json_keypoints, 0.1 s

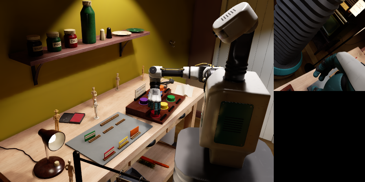R 296 -467 979, -1 7 -100, -20 98 7, 17, tips 15 31 124, 24 63 125, 7 62 125, -10 40 66, -22 39 59. Base. Camera 136 768 1684, 20 -89 -42, -97 -23 2
{"arm": {"points": [297.0, -475.1, 1098.9, 299.3, -485.1, 977.9, 292.1, -449.2, 980.4], "thumb": [14.9, 30.7, 123.7], "index": [24.1, 62.6, 125.2], "middle": [6.5, 62.3, 124.9], "ring": [-9.7, 40.3, 65.8], "little": [-21.6, 39.4, 59.2]}, "base": [0.0, 0.0, 0.000]}

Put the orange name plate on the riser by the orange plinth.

{"arm": {"points": [297.1, -474.7, 1099.0, 299.5, -484.9, 978.1, 292.1, -448.7, 980.5], "thumb": [14.8, 29.9, 124.3], "index": [24.0, 62.8, 125.1], "middle": [6.5, 62.4, 124.8], "ring": [-9.7, 40.4, 65.7], "little": [-21.2, 39.2, 59.3]}, "base": [-6.3, -14.9, 0.112]}
